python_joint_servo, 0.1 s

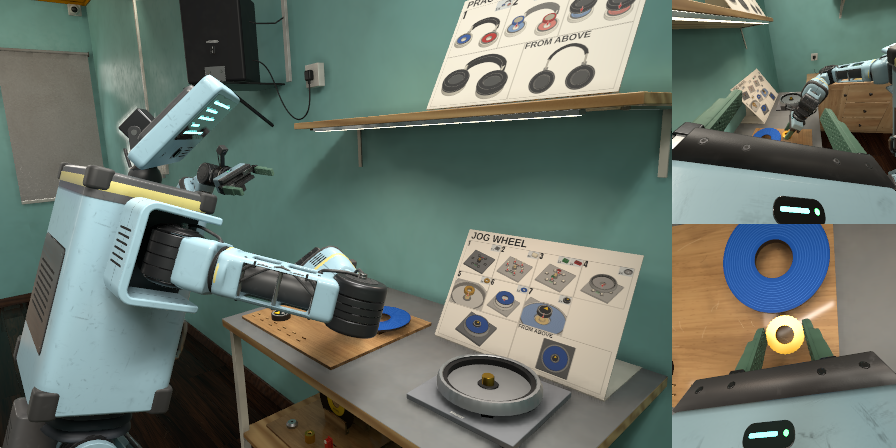R joints 87 50 -83 124 -139 76 68, 495 -184 61, 55 8 -83, 16 -99 0, 50. L joints 75 52 -27 126 115 -46 142, 409 104 418, 19 -98 -7, -92 -15 -36, 110. Torso joints 458. Base. Camera -220 -1069 538, 60 78 -19, 78 -62 -5
right.servo_j([1.523, 0.870, -1.450, 2.161, -2.426, 1.320, 1.193])
right.gripper.move(0.050)
left.servo_j([1.316, 0.905, -0.466, 2.206, 1.999, -0.799, 2.481])
left.gripper.move(0.110)
torso.move(0.458)
base.move(0.000, 0.000, 0.000)

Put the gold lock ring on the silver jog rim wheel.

right.servo_j([1.559, 0.987, -1.437, 2.195, -2.370, 1.308, 1.189])
right.gripper.move(0.040)
